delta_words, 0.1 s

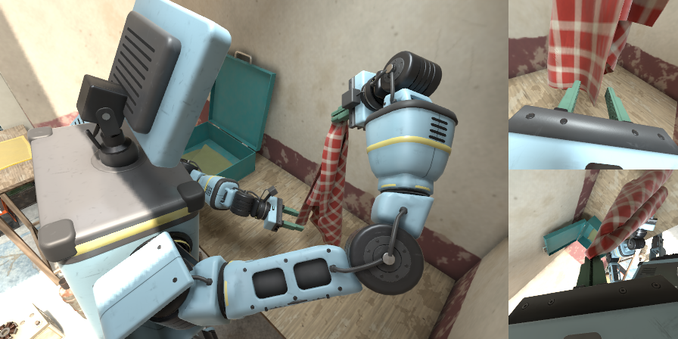R 211 338 582, -30 74 61, -4 63 -78, 2. L 172 745 575, 95 30 -10, -10 0 -99, 46. Base. Camera 924, 1 66 75, 100 -2 0

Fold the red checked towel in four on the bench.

R right 0 close 2 L right 0 close 12
